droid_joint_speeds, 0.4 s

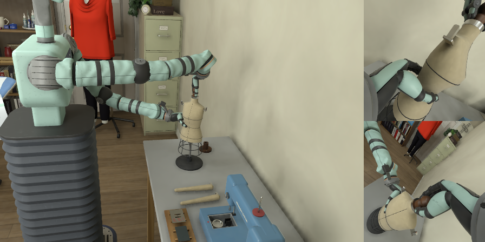R joints 88 17 -54 24 132 -92 -36, 610 -26 379, 0 0 -100, 11 99 -1, 18, tips 13 22 105, 17 55 105, 3 51 105. L joints 31 5 -26 63 39 -6 67, 604 -20 219, 36 -92 -17, -93 -37 -1, 56, tips 13 -5 104, 17 -74 105, 4 -74 105. Torso joints 405. Base. Camera 236 -1281 860, 22 87 -43, 97 -22 6

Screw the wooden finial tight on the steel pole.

[-0.14, 0.49, -0.40, 1.12, -0.48, 0.83, 1.09, 0.99, 0.002, 0.030, -0.007, 0.000, -0.021, -0.005, 0.000, -0.002, -0.004, 0.00, 0.00, 0.00, 0.01, 0.00, 0.00, 0.00, 0.48, 0.000, 0.000, 0.000, 0.000, 0.000, 0.000, 0.000, 0.000, 0.000, -0.001, 0.000, 0.000, 0.000]
